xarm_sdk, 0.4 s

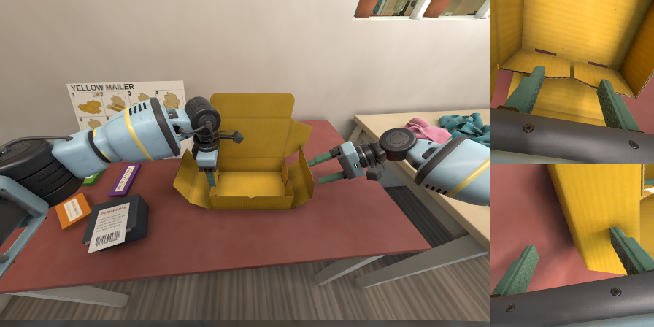R 557 -233 88, 9 78 -62, 6 62 78, 88. L 554 104 85, 0 1 -100, -100 -2 0, 65. Base. Head 0 46. Camera 206 0 492, 70 0 -72, 0 -100 0
right.set_servo_cartesian([557.1, -233.4, 88.1, 128.6, 0.2, 173.8])
right.set_gripper_position(680)
left.set_servo_cartesian([553.7, 103.8, 84.8, -180.0, 0.7, -89.1])
left.set_gripper_position(503)
base.move(0.0, 0.0, 0.0)
head.move(0.1, 46.0)

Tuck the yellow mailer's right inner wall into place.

right.set_servo_cartesian([559.0, -168.6, 88.5, 126.7, 0.5, 179.8])
right.set_gripper_position(477)
left.set_servo_cartesian([554.6, 103.8, 74.0, -180.0, 0.6, -89.1])
left.set_gripper_position(502)
base.move(0.0, -0.1, 0.0)
head.move(0.0, 46.0)
